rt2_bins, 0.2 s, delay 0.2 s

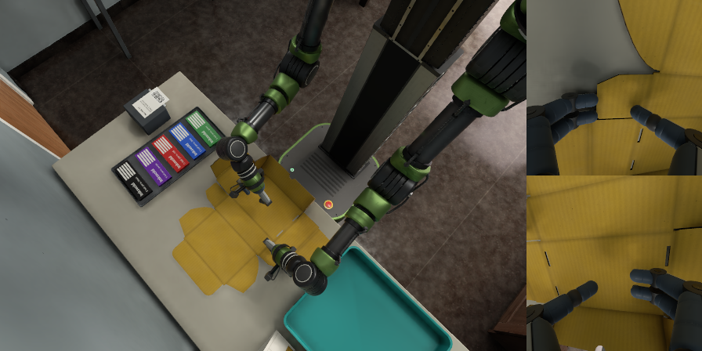R 507 -40 843, 5 20 -98, 2 -98 -20, 40, tips 0 -29 129, 12 27 131, -12 28 131. L 589 154 804, 0 -17 -99, 0 -99 17, 39, tips 0 29 129, 12 -28 131, -12 -28 130. Base. Camera 712 186 1943, -24 -23 -94, -72 69 2

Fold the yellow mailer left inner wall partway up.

0 127 126 121 128 130 128 176 128 128 128 128 128 128 128 128 128 128 125 128 128 128 128 174 128 128 128 128 128 128 128 128 128 128 128 128
